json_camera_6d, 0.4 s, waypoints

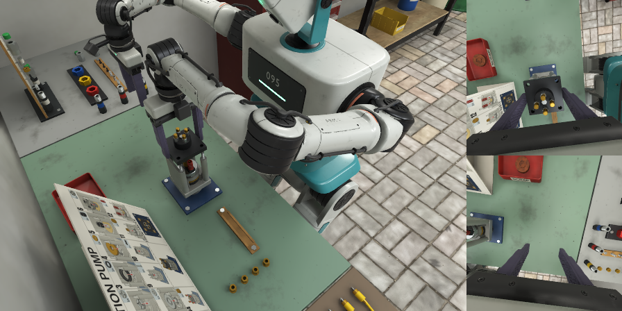R -298 -189 986, 1 65 76, -60 -60 52, 77. L -132 -31 834, 1 65 76, 80 -47 38, 90. Base. Camera 815, -1 -65 -76
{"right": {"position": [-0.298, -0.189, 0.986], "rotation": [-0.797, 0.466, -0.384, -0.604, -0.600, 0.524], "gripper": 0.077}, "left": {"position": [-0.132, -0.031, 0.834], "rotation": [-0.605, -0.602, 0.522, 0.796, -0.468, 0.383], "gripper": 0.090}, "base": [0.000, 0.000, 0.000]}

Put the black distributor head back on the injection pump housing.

{"right": {"position": [-0.298, -0.190, 0.986], "rotation": [-0.797, 0.467, -0.384, -0.604, -0.600, 0.524], "gripper": 0.077}, "left": {"position": [-0.132, -0.029, 0.836], "rotation": [-0.605, -0.602, 0.521, 0.796, -0.467, 0.385], "gripper": 0.080}, "base": [0.000, 0.000, 0.000]}
